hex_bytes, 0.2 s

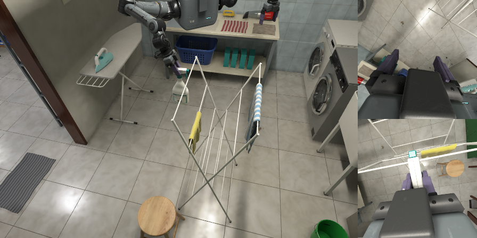R -39 806 1106, 44 89 -12, -26 0 -96, 28. L 582 731 1548, 0 100 0, -94 0 -35, 94. Base. Camera 2160, -4 74 67, 100 5 0

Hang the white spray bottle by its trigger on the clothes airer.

8717FC8A57FE8137FDFFF800800800800800800000800800800
